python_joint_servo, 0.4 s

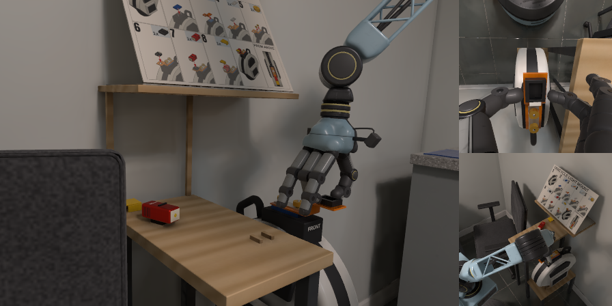R joints 59 46 51 121 -51 40 -48, 580 -149 853, 0 8 -100, 28 96 7, 41, tips 0 -33 157, 30 101 173, 0 31 160, -30 101 173. Torso joints 489. Base. Camera 307 559 1059, 60 -79 -15, -79 -61 3
arm.servo_j([1.031, 0.801, 0.896, 2.114, -0.889, 0.698, -0.832])
arm.gripper.move(0.041)
arm.move_thumb(0.000, -0.033, 0.157)
arm.move_index(0.030, 0.101, 0.173)
arm.move_middle(0.000, 0.031, 0.160)
arm.move_ring(-0.030, 0.101, 0.173)
torso.move(0.489)
base.move(0.000, 0.000, 0.000)

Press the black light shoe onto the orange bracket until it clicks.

arm.servo_j([1.061, 0.767, 0.950, 2.112, -0.841, 0.744, -0.857])
arm.gripper.move(0.072)
arm.move_thumb(0.000, -0.050, 0.176)
arm.move_index(0.030, 0.123, 0.158)
arm.move_middle(0.000, 0.046, 0.177)
arm.move_ring(-0.030, 0.124, 0.158)
torso.move(0.488)
